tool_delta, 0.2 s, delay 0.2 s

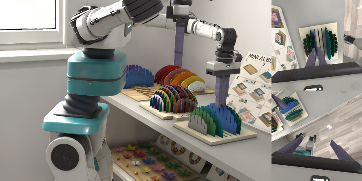R 144 247 1400, 0 100 0, -11 0 -99, 128. L 343 463 1655, 1 100 0, -86 1 -51, 12. Base. Camera 573, 1 25 97, 100 -4 0

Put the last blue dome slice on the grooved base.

R500500500 L500500478500500500501 B500500500
